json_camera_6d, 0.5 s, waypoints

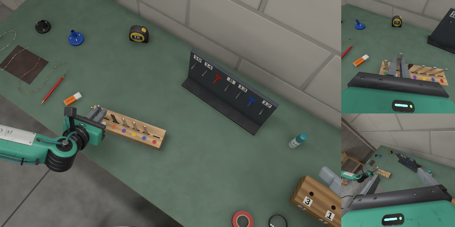R 329 102 548, -39 -53 76, 91 -10 40, 110. L -218 -6 929, 30 -53 79, 93 34 -12, 11. Camera 971, 0 -37 -93
{"right": {"position": [0.329, 0.102, 0.548], "rotation": [0.134, -0.844, -0.519, 0.911, -0.101, 0.400], "gripper": 0.110}, "left": {"position": [-0.218, -0.006, 0.929], "rotation": [0.202, -0.775, -0.598, 0.933, 0.338, -0.122], "gripper": 0.011}}

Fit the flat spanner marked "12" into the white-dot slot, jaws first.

{"right": {"position": [0.329, 0.102, 0.548], "rotation": [0.134, -0.844, -0.520, 0.911, -0.102, 0.400], "gripper": 0.110}, "left": {"position": [-0.216, -0.005, 0.932], "rotation": [0.205, -0.773, -0.600, 0.929, 0.347, -0.129], "gripper": 0.000}}
